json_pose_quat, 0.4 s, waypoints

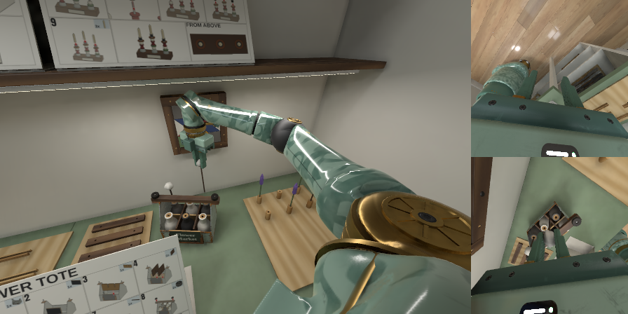R 544 -318 1104, 0 0 -100, -98 -22 0, 19. L 343 557 1014, 0 1 -100, 100 6 0, 48. Base. Head -45 34. Camera 106 -62 1463, 59 -59 -56, -71 -71 0
{"right": {"position": [0.544, -0.318, 1.104], "rotation": [0.001, 0.779, -0.626, -0.001], "gripper": 0.019}, "left": {"position": [0.343, 0.557, 1.014], "rotation": [0.003, -0.684, -0.730, -0.003], "gripper": 0.048}, "base": [0.000, 0.000, 0.000], "head": [-0.784, 0.594]}

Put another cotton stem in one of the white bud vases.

{"right": {"position": [0.568, -0.261, 1.105], "rotation": [-0.003, 0.782, -0.623, 0.000], "gripper": 0.017}, "left": {"position": [0.343, 0.558, 1.014], "rotation": [0.002, -0.684, -0.730, -0.003]}, "head": [-0.783, 0.594]}
